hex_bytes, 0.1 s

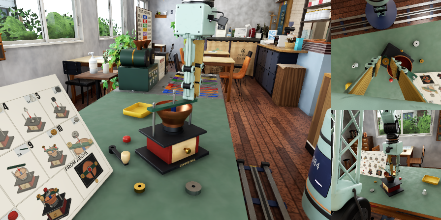R 87 176 682, 0 100 0, -47 0 -88, 38. Camera 380, 1 34 94, 100 -2 0

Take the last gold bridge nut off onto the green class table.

8008018008018019F8C89
